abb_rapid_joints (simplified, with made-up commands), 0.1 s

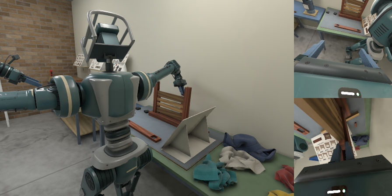R joints 11 113 -52 53 -68 102 139, 83 -742 311, -53 14 -83, -26 -97 0, 15. L joints 96 83 -74 106 150 -83 -61, 362 258 450, -3 -86 -51, -100 4 -1, 110. Torso joints 401. Base. Camera -667 393 620, 70 -66 -26, -68 -73 3
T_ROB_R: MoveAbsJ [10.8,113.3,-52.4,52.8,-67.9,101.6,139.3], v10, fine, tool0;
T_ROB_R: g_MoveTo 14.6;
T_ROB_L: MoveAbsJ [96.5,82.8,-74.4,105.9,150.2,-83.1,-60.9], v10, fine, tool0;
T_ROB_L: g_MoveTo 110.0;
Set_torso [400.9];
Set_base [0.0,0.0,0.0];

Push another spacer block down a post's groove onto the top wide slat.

T_ROB_R: MoveAbsJ [11.4,113.8,-53.4,54.2,-68.4,100.1,137.7], v60, fine, tool0;
T_ROB_R: g_MoveTo 0.0;
Set_base [-0.1,0.0,0.0];
